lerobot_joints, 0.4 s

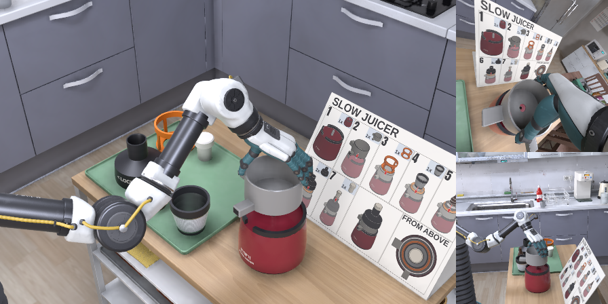R joints 49 47 76 9 -100 43, 483 -646 225, 0 0 -100, 38 -93 0, 96, tips 15 -23 117, 22 111 121, 4 112 122, -12 108 121, -28 104 102. Torso joints 309. Base. Camera -437 -956 1049, 71 32 -62, 41 -91 0
{"j1.pos": 49.4, "j2.pos": 47.4, "j3.pos": 75.6, "j4.pos": 8.7, "j5.pos": -100.2, "j6.pos": 42.7, "grip.pos": 100, "thumb_x.pos": 14.7, "thumb_y.pos": -22.8, "thumb_z.pos": 117.4, "index_x.pos": 21.7, "index_y.pos": 111.4, "index_z.pos": 120.9, "middle_x.pos": 4.4, "middle_y.pos": 112.1, "middle_z.pos": 122.1, "ring_x.pos": -12.3, "ring_y.pos": 108.3, "ring_z.pos": 120.7, "little_x.pos": -28.4, "little_y.pos": 103.8, "little_z.pos": 102.3, "t1.pos": 309.2, "forward.pos": 0.0, "left.pos": 0.0, "turn_left.pos": 0.0}

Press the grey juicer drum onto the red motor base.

{"j1.pos": 48.0, "j2.pos": 48.2, "j3.pos": 76.1, "j4.pos": 9.9, "j5.pos": -99.6, "j6.pos": 43.5, "grip.pos": 100, "thumb_x.pos": 12.1, "thumb_y.pos": -12.1, "thumb_z.pos": 120.6, "index_x.pos": 20.6, "index_y.pos": 94.1, "index_z.pos": 125.7, "middle_x.pos": 4.9, "middle_y.pos": 105.4, "middle_z.pos": 123.5, "ring_x.pos": -11.7, "ring_y.pos": 104.1, "ring_z.pos": 121.9, "little_x.pos": -28.4, "little_y.pos": 103.8, "little_z.pos": 102.3, "t1.pos": 309.2, "forward.pos": 0.0, "left.pos": 0.0, "turn_left.pos": 0.0}
